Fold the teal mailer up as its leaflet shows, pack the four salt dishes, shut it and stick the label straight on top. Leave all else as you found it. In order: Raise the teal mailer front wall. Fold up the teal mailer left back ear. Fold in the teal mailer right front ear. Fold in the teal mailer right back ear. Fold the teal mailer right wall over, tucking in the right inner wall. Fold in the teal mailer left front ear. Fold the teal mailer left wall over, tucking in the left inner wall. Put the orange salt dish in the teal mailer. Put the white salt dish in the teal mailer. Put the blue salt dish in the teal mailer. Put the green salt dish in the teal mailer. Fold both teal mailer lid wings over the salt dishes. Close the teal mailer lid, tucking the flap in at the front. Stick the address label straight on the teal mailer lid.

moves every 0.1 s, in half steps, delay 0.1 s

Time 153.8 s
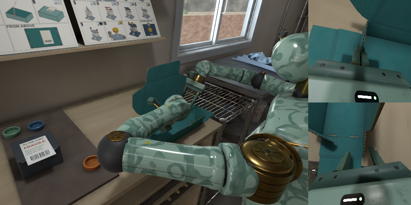C528 R547618474456579458414478547070e643582484 L500623420459580543573501568002e480575337

R543504432526490482486
R507506439511526466500
R470508453496558459491
R452510458490558468500
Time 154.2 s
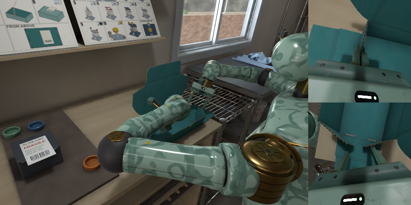C528 R553619461469591471415487551055e637577484 L500623420459580544574501568002e480575337

R449510460490542482522
R452510458494522495500
R455512458496504501538
R463508467
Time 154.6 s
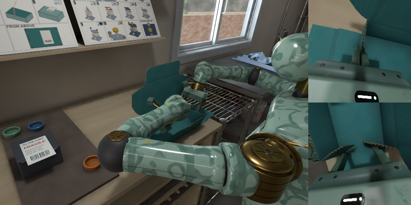C528 R542621452473593474431500572092e625578482 L499623420459580543573501569002e480575337

R470504474498498501508
R483502485501500502500
R495500496501500502490
R512496514500500500490
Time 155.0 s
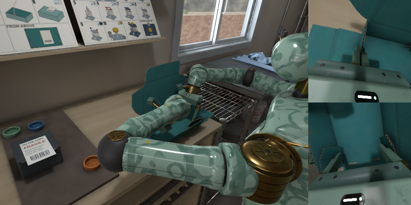C528 R538622447473593474431500572109e621578480 L499623420459580543573501569002e480575337

R525490529500500500490
R536484538500500500460
R544478547500500500460
R570462574499500498476
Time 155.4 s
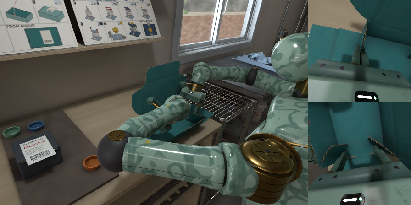C528 R544619454473593474431500572054e630576483 L499623420459580543573501569002e480575337

R589450592
R562466562
R520490523
L502522496
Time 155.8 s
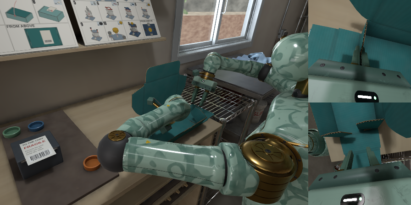C528 R559611468473593474431500572040e644572485 L499623420459580543573501569002e480575337

hold
R500500500500500500500
hold
R511508480500502500532
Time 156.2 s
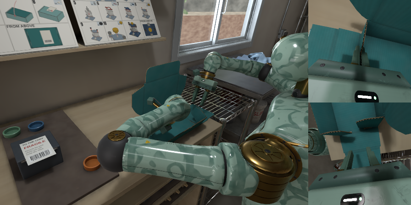C528 R559611468473593474431500572040e644572485 L499623420459580543573501569002e480575337

R536522446499506498500
R544530422495514496540
R527530416494524495519
R501526424492530491500
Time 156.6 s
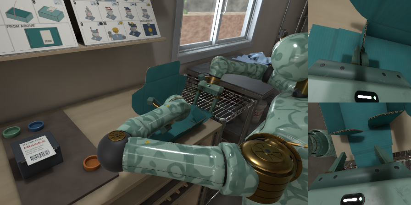C528 R565616455473593474437503577091e649576485 L499623420459580543573501569002e480575337

R476520436488534489500
R461512457492526491483
R454504476499508496500
R455498484506488501478
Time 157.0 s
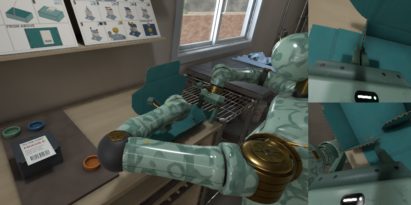C528 R560619443474593475454511588074e638578484 L499623420459580543573501569002e480575337

R457498486511472505500
R463498484514458507475
R472496473518446509500
R482498471517452508490
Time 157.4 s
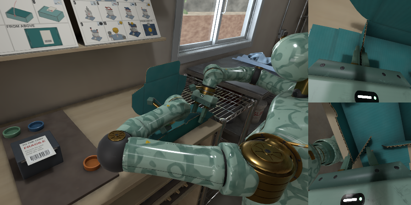C528 R551619439476594477433501574027e627575482 L499623420459580543573501569002e480575337

R493498478509474503500
R497500488502490503500
R499500496499496503497
R500500507495514496519
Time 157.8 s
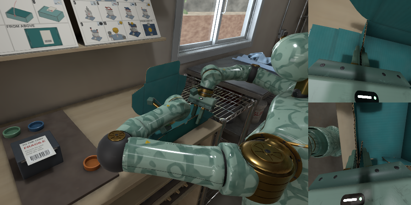C528 R550618435477595479421494561015e625573482 L499623420459580543573501569002e480575337

R501498523486544490500
R510498539479564490540
R522500553476566490529
R522500546480552492507
